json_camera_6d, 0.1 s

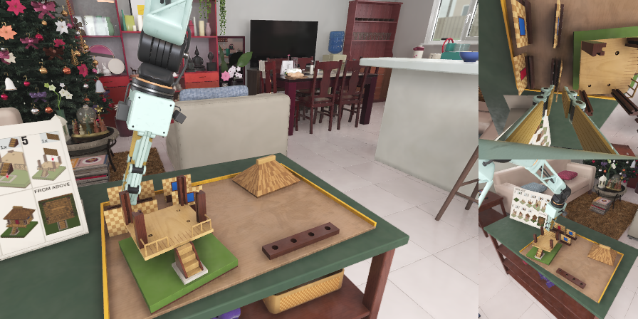R -261 77 645, -30 92 24, 41 35 -84, 22. Base. Camera 435, -1 -92 -39
{"arm": {"position": [-0.261, 0.077, 0.645], "rotation": [0.860, 0.155, 0.487, 0.413, 0.349, -0.841], "gripper": 0.022}, "base": [0.000, 0.000, 0.000]}

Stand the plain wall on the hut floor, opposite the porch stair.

{"arm": {"position": [-0.261, 0.085, 0.649], "rotation": [0.860, 0.155, 0.487, 0.413, 0.349, -0.841], "gripper": 0.022}, "base": [0.000, 0.000, 0.000]}
